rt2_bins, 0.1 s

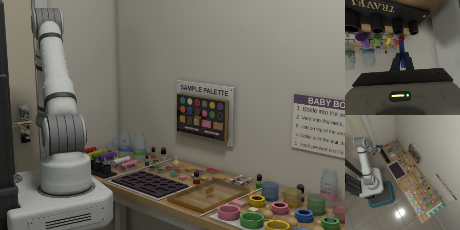R 267 536 94, 62 59 -53, -66 75 6, 12. Base. Camera -372 -1378 613, 48 85 -21, 87 -50 0

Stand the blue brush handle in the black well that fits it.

0 122 132 127 136 116 132 255 128 128 128
